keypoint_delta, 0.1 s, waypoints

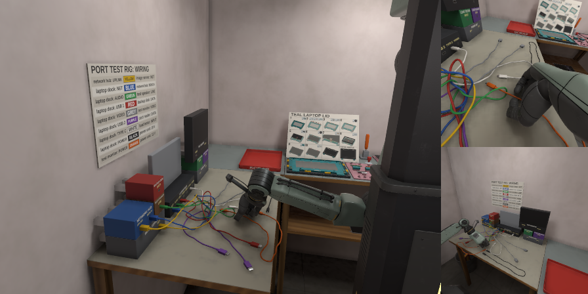R 77 542 966, -39 91 16, 45 4 89, 5, tips 22 39 129, 24 74 131, 7 53 89, -13 49 80. Base. Camera 545, 0 27 96, 100 -1 0

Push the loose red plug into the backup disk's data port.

R500500500502499504498499496t500502500i500497500m501500500r500500500 B500500500
